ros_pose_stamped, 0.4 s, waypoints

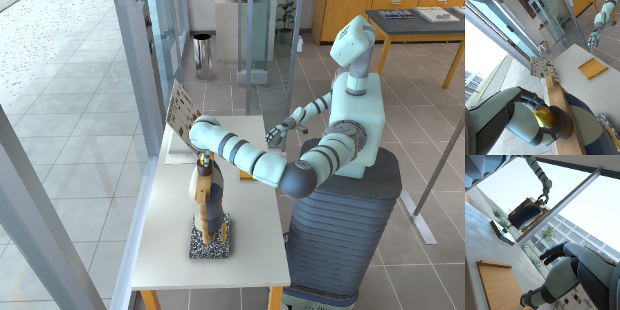R 313 -215 121, 41 49 -77, 49 59 64, 64, tips 13 1 105, 20 78 105, 5 78 105. L 467 319 419, -1 1 -100, -59 81 2, 36, tips 13 -15 104, 20 -64 106, 6 -64 106. Base. Camera 150 1110 1142, 21 -74 -64, -97 -26 -1
right_pose: {position: {x: 0.3131, y: -0.2154, z: 0.1207}, orientation: {x: 0.322, y: 0.883, z: 0.320, w: 0.117}}
right_gripper: {position: 0.0642}
right_thumb: {thumb_x: 0.0130, thumb_y: 0.0008, thumb_z: 0.1046}
right_index: {index_x: 0.0201, index_y: 0.0776, index_z: 0.1052}
right_middle: {middle_x: 0.0052, middle_y: 0.0776, middle_z: 0.1054}
left_pose: {position: {x: 0.4670, y: 0.3194, z: 0.4186}, orientation: {x: 0.309, y: -0.951, z: -0.008, w: 0.005}}
left_gripper: {position: 0.0365}
left_thumb: {thumb_x: 0.0128, thumb_y: -0.0146, thumb_z: 0.1044}
left_index: {index_x: 0.0199, index_y: -0.0637, index_z: 0.1058}
left_middle: {middle_x: 0.0056, middle_y: -0.0638, middle_z: 0.1056}
base: {forward: 0.0000, left: 0.0000, turn_left: 0.000}

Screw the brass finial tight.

right_pose: {position: {x: 0.3130, y: -0.2159, z: 0.1205}, orientation: {x: 0.322, y: 0.883, z: 0.321, w: 0.118}}
right_gripper: {position: 0.0645}
right_thumb: {thumb_x: 0.0131, thumb_y: 0.0007, thumb_z: 0.1046}
right_index: {index_x: 0.0201, index_y: 0.0778, index_z: 0.1052}
right_middle: {middle_x: 0.0052, middle_y: 0.0782, middle_z: 0.1054}
left_pose: {position: {x: 0.4681, y: 0.3168, z: 0.4195}, orientation: {x: 0.476, y: -0.880, z: -0.001, w: 0.000}}
left_gripper: {position: 0.0370}
left_thumb: {thumb_x: 0.0130, thumb_y: -0.0147, thumb_z: 0.1044}
left_index: {index_x: 0.0199, index_y: -0.0645, index_z: 0.1058}
left_middle: {middle_x: 0.0057, middle_y: -0.0639, middle_z: 0.1056}
